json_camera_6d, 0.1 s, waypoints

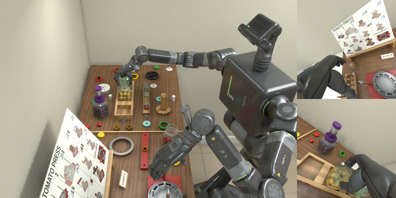R -141 -89 1785, 0 78 63, -100 -5 6, 45, tips 15 17 124, 24 76 125, 6 78 125, -10 42 56, -22 42 51. L 68 235 1054, 0 78 63, 94 -22 27, 96, tips 15 12 123, 21 -106 124, 4 -106 125, -13 -107 122, -28 -104 102. Base. Camera 1191, 0 -78 -63
{"right": {"position": [-0.141, -0.089, 1.785], "rotation": [-0.084, 0.623, -0.778, -0.996, -0.054, 0.065], "gripper": 0.045, "thumb": [0.015, 0.017, 0.124], "index": [0.024, 0.076, 0.125], "middle": [0.006, 0.078, 0.125], "ring": [-0.010, 0.042, 0.056], "little": [-0.022, 0.042, 0.051]}, "left": {"position": [0.068, 0.235, 1.054], "rotation": [-0.348, -0.591, 0.728, 0.938, -0.219, 0.270], "gripper": 0.096, "thumb": [0.015, 0.012, 0.123], "index": [0.021, -0.106, 0.124], "middle": [0.004, -0.106, 0.125], "ring": [-0.013, -0.107, 0.122], "little": [-0.028, -0.104, 0.102]}, "base": [0.000, 0.000, 0.000]}

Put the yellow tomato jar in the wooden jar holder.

{"right": {"position": [-0.141, -0.085, 1.788], "rotation": [-0.084, 0.624, -0.777, -0.996, -0.055, 0.064], "gripper": 0.032, "thumb": [0.015, 0.022, 0.124], "index": [0.024, 0.074, 0.125], "middle": [0.006, 0.075, 0.125], "ring": [-0.009, 0.042, 0.057], "little": [-0.021, 0.041, 0.052]}, "left": {"position": [0.068, 0.235, 1.054], "rotation": [-0.348, -0.592, 0.727, 0.938, -0.218, 0.271], "gripper": 0.096, "thumb": [0.015, 0.012, 0.123], "index": [0.021, -0.106, 0.124], "middle": [0.004, -0.106, 0.125], "ring": [-0.013, -0.107, 0.122], "little": [-0.028, -0.104, 0.102]}, "base": [0.000, 0.001, 0.000]}
